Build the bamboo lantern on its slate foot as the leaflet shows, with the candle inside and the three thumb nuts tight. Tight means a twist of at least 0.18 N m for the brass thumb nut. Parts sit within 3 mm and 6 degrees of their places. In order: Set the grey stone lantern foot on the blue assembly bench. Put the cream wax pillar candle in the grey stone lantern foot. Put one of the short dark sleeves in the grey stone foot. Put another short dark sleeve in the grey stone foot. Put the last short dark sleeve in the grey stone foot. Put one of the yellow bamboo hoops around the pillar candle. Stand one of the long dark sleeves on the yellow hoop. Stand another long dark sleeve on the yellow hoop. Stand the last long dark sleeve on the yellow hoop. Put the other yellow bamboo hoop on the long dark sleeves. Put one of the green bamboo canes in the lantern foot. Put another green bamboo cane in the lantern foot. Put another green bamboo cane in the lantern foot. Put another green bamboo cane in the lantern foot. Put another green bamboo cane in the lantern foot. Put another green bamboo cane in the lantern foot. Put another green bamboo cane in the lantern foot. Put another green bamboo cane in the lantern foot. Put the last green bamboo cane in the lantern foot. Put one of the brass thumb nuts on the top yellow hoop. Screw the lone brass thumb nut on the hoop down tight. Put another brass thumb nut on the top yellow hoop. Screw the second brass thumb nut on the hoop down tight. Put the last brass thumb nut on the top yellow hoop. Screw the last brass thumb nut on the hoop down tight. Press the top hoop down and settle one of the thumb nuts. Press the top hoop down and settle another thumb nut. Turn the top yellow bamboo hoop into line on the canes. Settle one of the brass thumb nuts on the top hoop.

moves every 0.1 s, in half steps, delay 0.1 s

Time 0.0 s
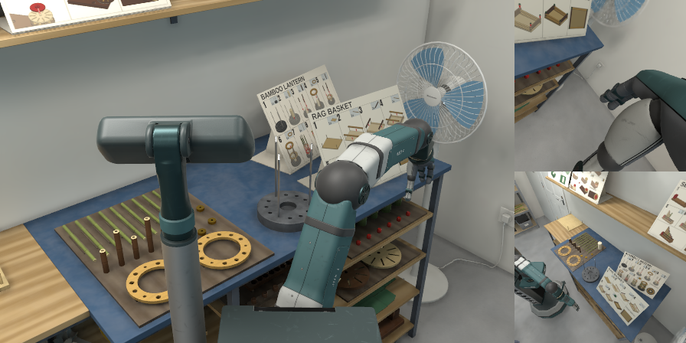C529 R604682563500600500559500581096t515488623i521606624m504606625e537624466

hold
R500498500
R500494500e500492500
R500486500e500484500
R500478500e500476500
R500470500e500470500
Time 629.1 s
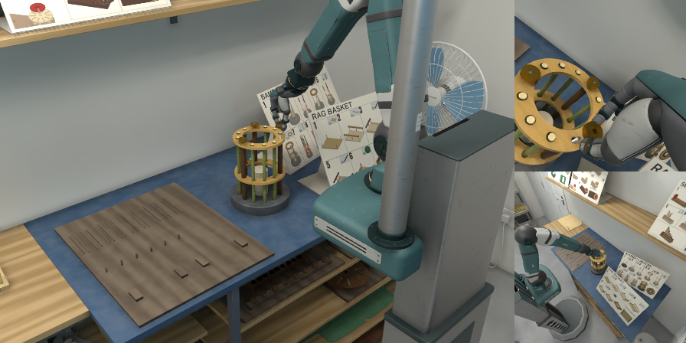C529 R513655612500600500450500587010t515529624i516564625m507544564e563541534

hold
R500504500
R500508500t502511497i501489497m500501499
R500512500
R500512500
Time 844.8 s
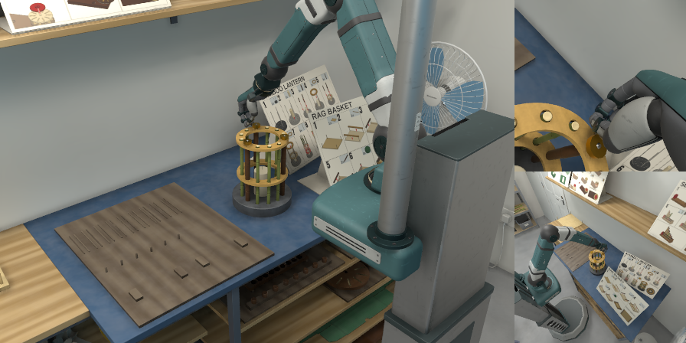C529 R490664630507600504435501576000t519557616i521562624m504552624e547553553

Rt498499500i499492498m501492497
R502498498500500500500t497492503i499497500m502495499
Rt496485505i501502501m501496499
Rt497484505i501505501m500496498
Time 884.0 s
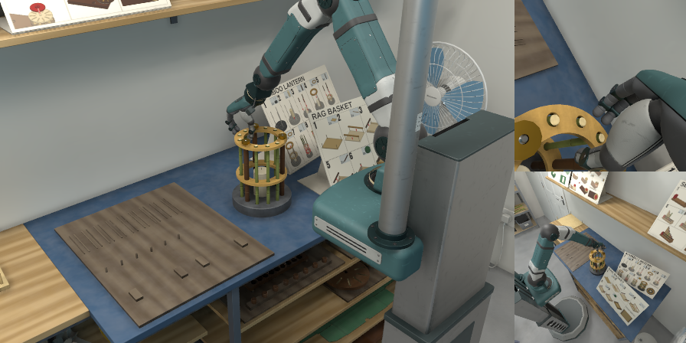C529 R484668624513598517419500558044t515517624i521576625m504576625e543554552

Rt500505500i500495500m500495500
Rt500505500m500495500
Rt500505500i500496500m500495500
Rt500504500i500496500m500495500
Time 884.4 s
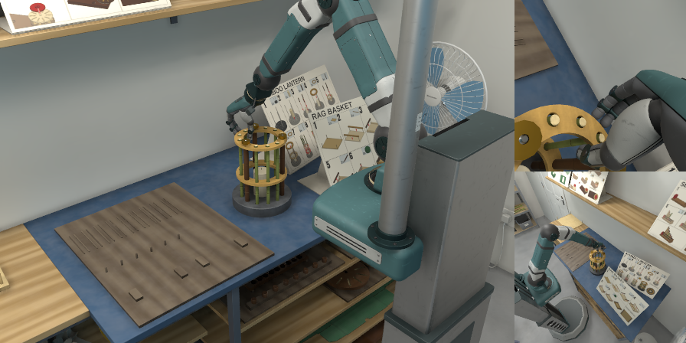C529 R484668624512598517419500558035t515522625i521572625m504571625e543554552

Rt500504500i500496500m500495500
Rt500505500i500496500m500495500
Rt500505500i500496500m500495500
Rt500500499i500496500m500499500
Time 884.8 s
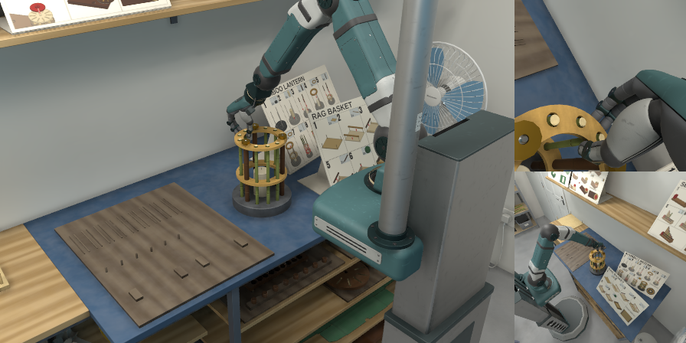C529 R484668624512598517419500558026t515526625i521567625m504566626e543554552

Rt500499499i500496500m500500499
Rt500510498i500496499m500496498
Rt502522494i500490496m500492497
Rt503531490i499484494m500489496
Ri499483494
Rm500489496
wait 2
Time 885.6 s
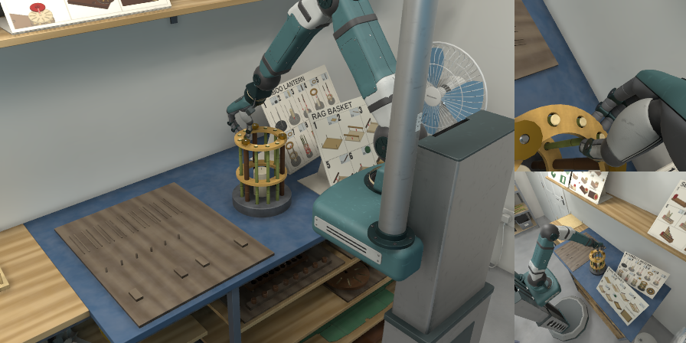C529 R484668624512598517419500558021t515528624i521565625m504565625e543554552

R502498504498504502500
R506498510496510504500
R511498516494514506500
R515498521492518506500
R521500527490524508500
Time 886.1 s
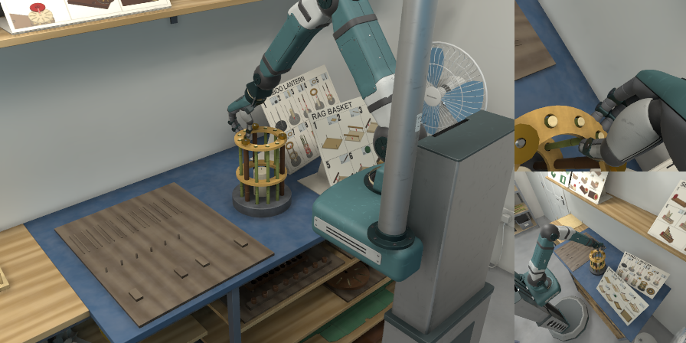C529 R485668625511598514422500563021t516528624i521564625m503565625e543554553

R527500529488528511500
R533500526489530513500t500527490
R539502526489532515500
R539500522491534514500
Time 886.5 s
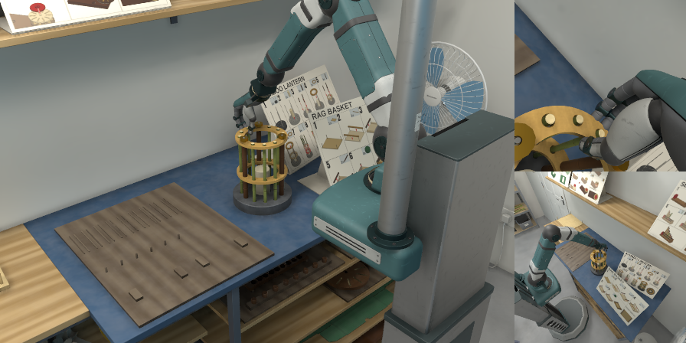C529 R488668630505600504435500576021t517530624i521566625m503566626e545555555

R539502520489534515500
R539502516491532514500t500525491i499480493m502486495
R539500510491530514500
R538500506493528512500
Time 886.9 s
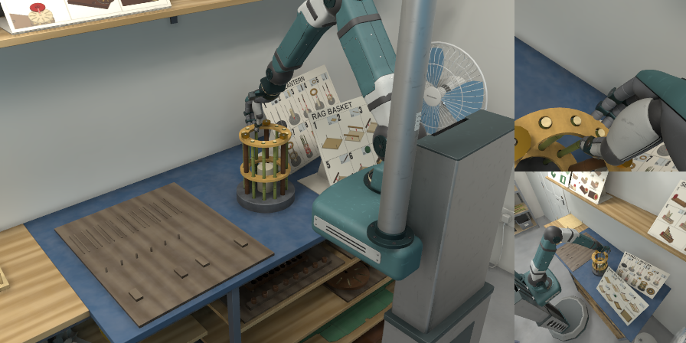C529 R494667635494600498454499589021t516531624i521567626m503567626e547555557

R534502504495524512500
R528504503494518508500
R520504497496512506500
R514504493496508502500
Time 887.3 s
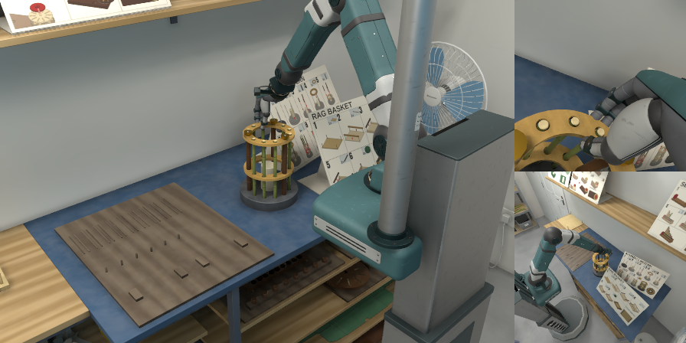C529 R499667638485599496470499595021t516531624i521567626m505568626e550554558

hold
hold
R504504490498500500500t499524491
R504504490
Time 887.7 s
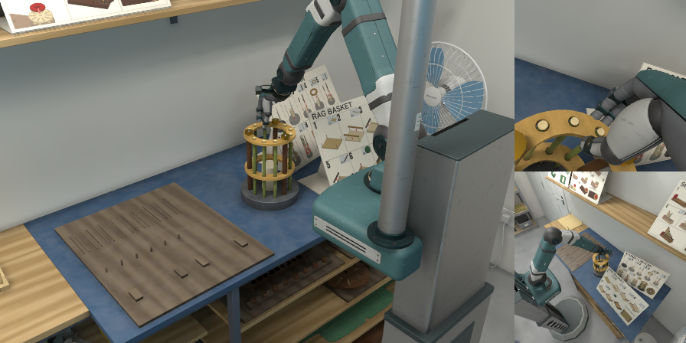C529 R500667638483598496473499596021t516531624i521567626m505568626e550554558

hold
R504504496
R502504500
R500504502
R500502502t499518494i499484495m500489496
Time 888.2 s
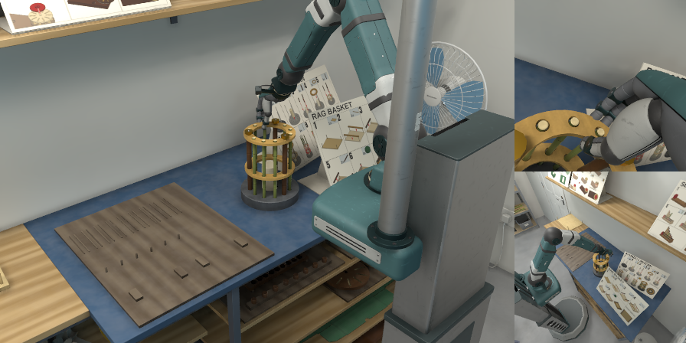C529 R500667639483598496473499596021t516531624i521567626m505568626e550555558

Rt500506498i500495499m500496499
Rt500499500i500501500m500501500
Rt500497500i500503500m500503500
R500500498t500496500i500505500m500505500
